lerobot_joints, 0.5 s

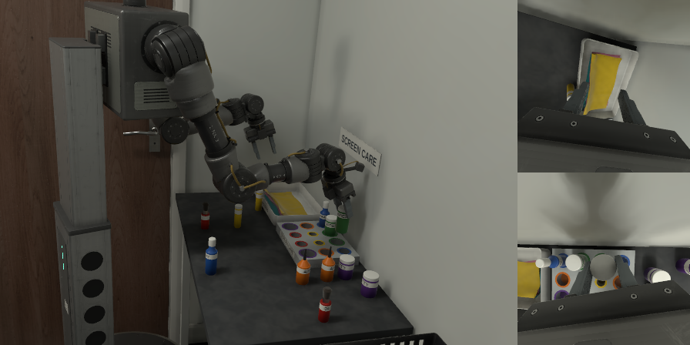R joints 20 3 6 83 -6 -79 3, 623 -317 153, 41 -3 -91, -7 -100 0, 40. L joints 25 -6 -8 86 5 -91 76, 621 154 199, 33 -10 -94, 89 -29 35, 55. Torso joints 917. Base. Camera -414 -1382 797, 51 78 -34, 85 -52 7
{"right_j1.pos": 20.4, "right_j2.pos": 2.6, "right_j3.pos": 6.5, "right_j4.pos": 83.4, "right_j5.pos": -6.0, "right_j6.pos": -79.3, "right_j7.pos": 3.2, "right_grip.pos": 37, "left_j1.pos": 24.6, "left_j2.pos": -6.4, "left_j3.pos": -7.6, "left_j4.pos": 85.7, "left_j5.pos": 5.4, "left_j6.pos": -90.8, "left_j7.pos": 76.1, "left_grip.pos": 50, "t1.pos": 917.0, "forward.pos": 0.0, "left.pos": 0.0, "turn_left.pos": 0.0}

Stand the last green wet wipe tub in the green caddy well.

{"right_j1.pos": 20.3, "right_j2.pos": 2.6, "right_j3.pos": 3.6, "right_j4.pos": 76.4, "right_j5.pos": -4.8, "right_j6.pos": -72.2, "right_j7.pos": 3.8, "right_grip.pos": 32, "left_j1.pos": 24.5, "left_j2.pos": -6.4, "left_j3.pos": -7.5, "left_j4.pos": 85.8, "left_j5.pos": 5.3, "left_j6.pos": -90.9, "left_j7.pos": 76.0, "left_grip.pos": 50, "t1.pos": 917.0, "forward.pos": 0.0, "left.pos": 0.0, "turn_left.pos": 0.0}
